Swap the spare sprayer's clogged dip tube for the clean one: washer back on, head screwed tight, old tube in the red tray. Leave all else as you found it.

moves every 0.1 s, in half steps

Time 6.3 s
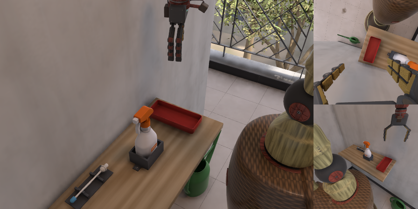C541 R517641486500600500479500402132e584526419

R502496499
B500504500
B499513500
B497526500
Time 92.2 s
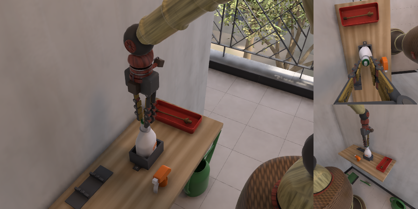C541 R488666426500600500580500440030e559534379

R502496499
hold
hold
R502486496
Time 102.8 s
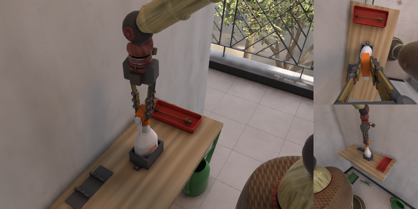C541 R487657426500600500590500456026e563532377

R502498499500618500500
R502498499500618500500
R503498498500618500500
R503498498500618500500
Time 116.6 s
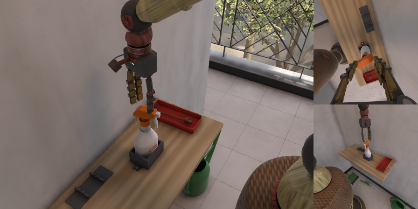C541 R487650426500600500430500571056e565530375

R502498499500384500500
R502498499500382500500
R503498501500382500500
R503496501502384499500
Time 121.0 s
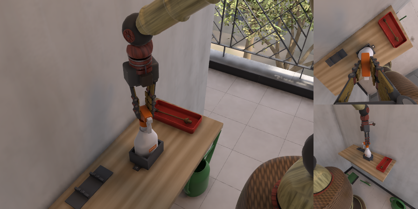C541 R488659426500600500595500532026e562532377

R502498499501614502500
R502498499500616500500
R502498499498616501500
R502498499501616502500
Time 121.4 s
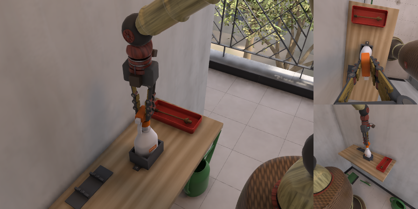C541 R488659426500600500589500454026e562532377

R502498499501614502500
R502498499501614502500
R502498499499616503500
R502498499501616502500
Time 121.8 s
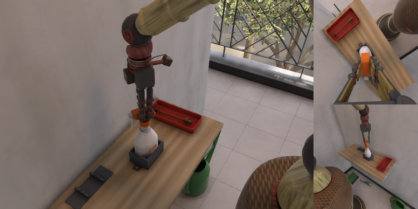C541 R488659426501600500528500404026e561532378

R502498499501616502500
R502498499501616502500
R502498499501616502500
R502498499501616502500
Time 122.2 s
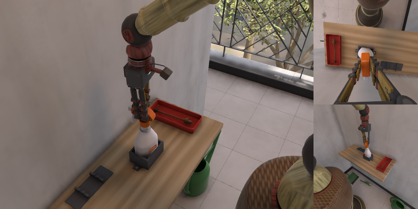C541 R487659426501600500450500413026e561532378

R502498499501616502500
R502498499501616502500
R502498499501614502500
R502498499501614502500
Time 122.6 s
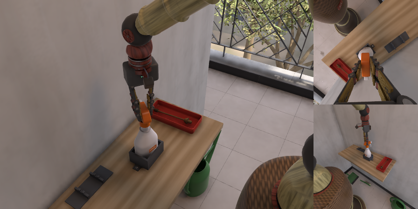C541 R488659426501600500403500476026e561532378

R502498499501616502500
R502498499501616502500
R502498499501616502500
R502498499501616502500
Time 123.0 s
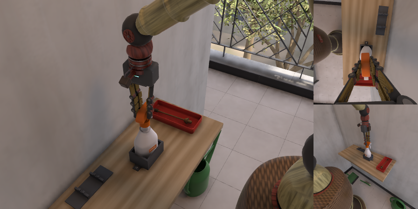C541 R488659426500600500416501554026e561532378

R502498499501616502500
R502498499501616502500
R502498499501616502500
R502498499501614502500
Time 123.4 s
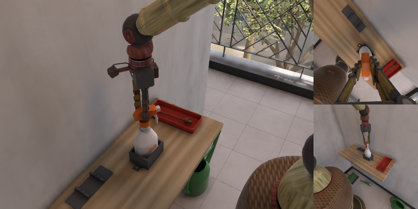C541 R488659426500600500481500598026e561532378

R502498499500614500500
R502498499500588500500
R502498499500544500500
hold
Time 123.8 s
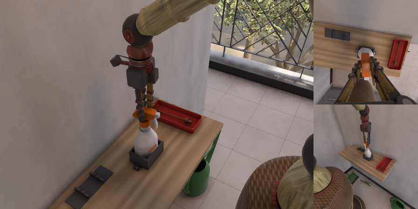C541 R488659426500600500538500592026e561532378

hold
R501496497500502500510
hold
hold
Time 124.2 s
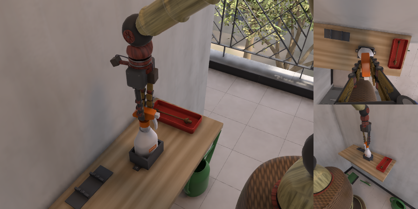C541 R488659426500600500539500592026e561532378

hold
hold
hold
R504494500501500502510
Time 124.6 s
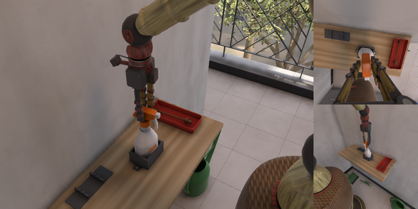C541 R487659426500600500539500592037e561532378

R504476500
R503458498500496500500
R501450497500482500500
R501460497500462500500
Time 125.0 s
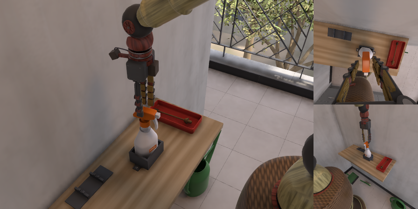C541 R488652426500600500532500595046e564531376

R502476499502432499500
R502490499502408499500
R502498499499396498500
R502498499499394498500
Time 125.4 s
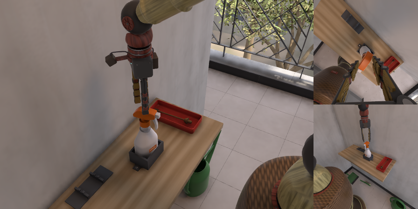C541 R487650426500600500469500595046e565530375

R503496501500394500500
R503496498500394500500
R503496498500394500500
R502498499500392500500
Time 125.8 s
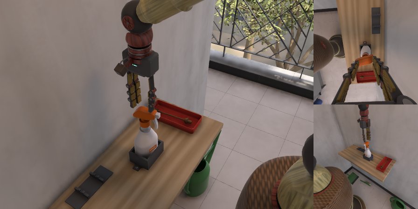C541 R488650426500600500413500549046e565530375

R502498499500392500500
R502498499502394499500
R503496498502394499500
R503496498500392500500
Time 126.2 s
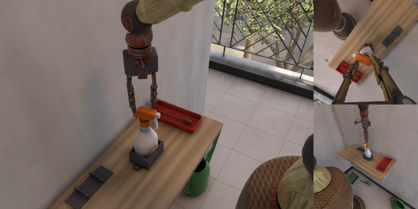C541 R488650426500600500403500476046e565530375

R502496499500392500500
R502498499500394500500
R502498499502394499500
R502502499502402499500
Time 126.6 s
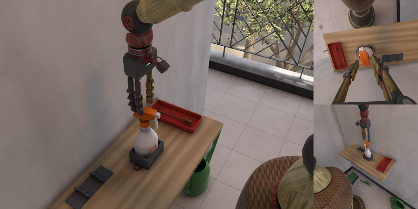C541 R488650426500600500445500416046e565530375

R502516499500438500500
R502534499
R502542499
R502536499
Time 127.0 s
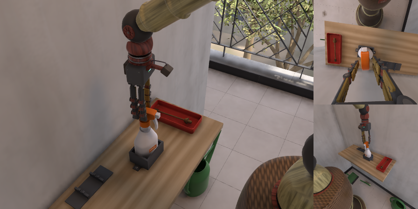C541 R487657426500600500461500408046e563531377

R502520499
hold
hold
R502496499500500500460
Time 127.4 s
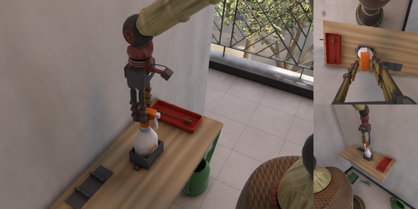C541 R488659426500600500461500408046e562532378

R502496499500500500460
R502496499500500500460
hold
hold
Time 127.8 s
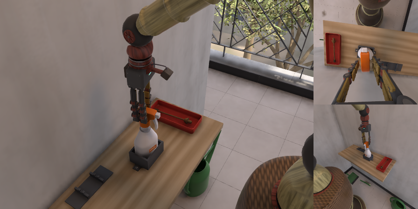C541 R487659426500600500461500408042e562532378

R502498499500500500460
R502498499500500500461
hold
hold
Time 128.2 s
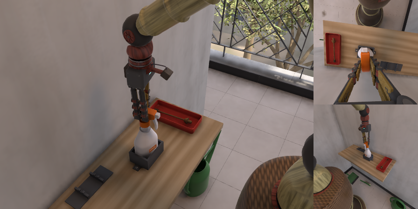C541 R487659426500600500461500408026e561532378

hold
hold
hold
R502496499500506500500
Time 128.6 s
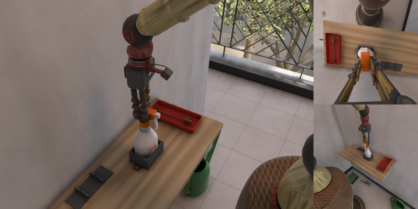C541 R487659426500600500461500408026e561532378

R502496499500530500500
R502496499500556500500
R502496499500574500500
R503496498500582500500
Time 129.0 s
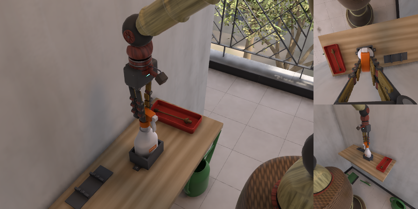C541 R487659426500600500428500431025e561532378

R503496498500584500500
R503496498500584500500
R502496499500584500500
R502496499500584500500
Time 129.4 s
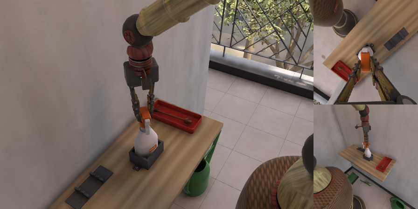C541 R488660426500600500402500482025e562532378

R502496499500580500500
R502496499500572500500
R501496497500556500500
R501496497500540500500
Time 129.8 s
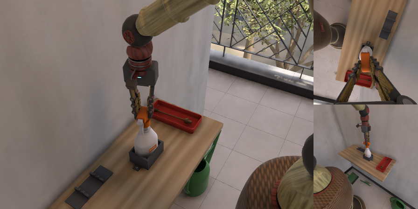C541 R487660426500600500403500526025e561532378

R502496499500524500500
hold
hold
R503496498500508500500
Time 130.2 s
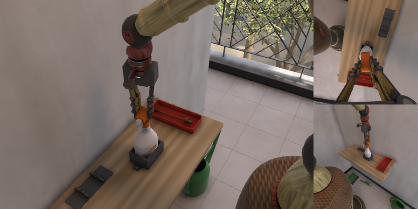C541 R487660426500600500405500531025e561532378

R503496498501516502500
R503496498501526502500
R502496499500534500500
R502498499498536501500
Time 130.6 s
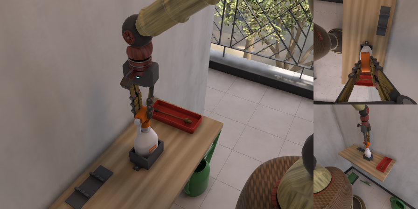C541 R488660426500600500410500543025e561532378

R502498499498538501500
R502498499501536502500
R501498497501528502500
hold
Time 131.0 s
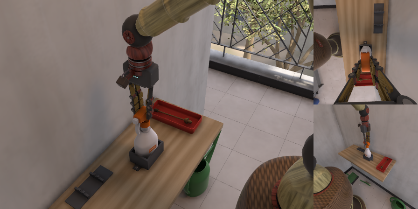C541 R488660426500600501416500554025e561532378

hold
hold
R502498499498514501520
hold
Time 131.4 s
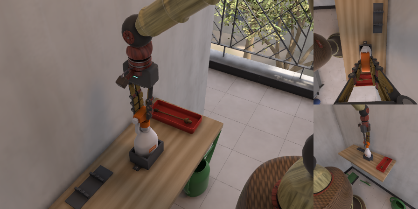C541 R487660426501600500417500555025e561532378

hold
hold
hold
hold
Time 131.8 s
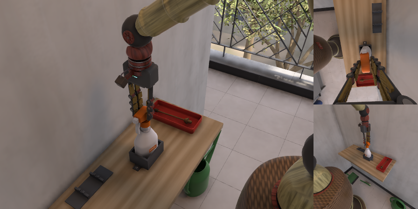C541 R487660426500600500419500558037e561532378

hold
hold
hold
hold
R502486499
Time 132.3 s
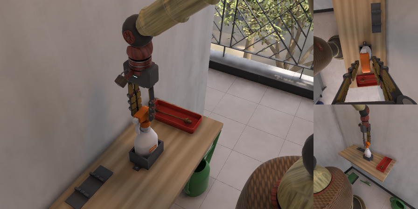C541 R487660426500600500420500559046e561532378

R502470499
R507446496
R516426491
R530416480
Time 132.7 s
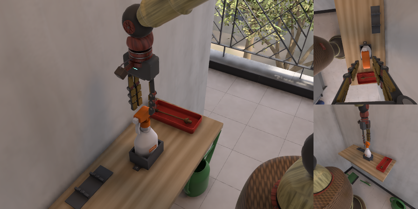C541 R488651425500600500420500559046e566530375

R547418469
R555428464
R553440465
R544456472
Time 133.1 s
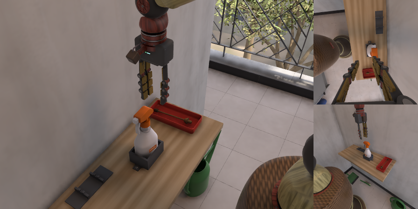C541 R498636419499600500420499559046e579525366

R530470480
R519482489
R509490495
hold
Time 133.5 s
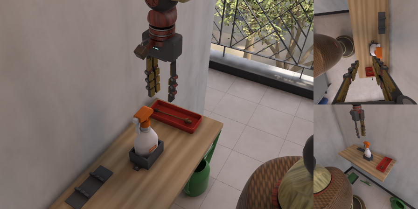C541 R502632416500600500420500559046e584523363

hold
hold
hold
R504496500
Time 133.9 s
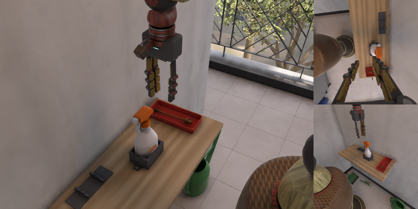C541 R502632416500600500420500559046e584523363

hold
hold
hold
hold
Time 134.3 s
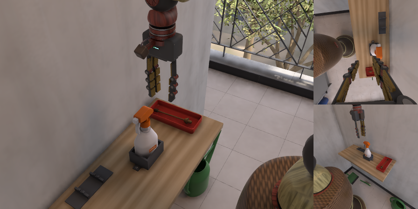C541 R503632416500600500420500559046e584523363

done
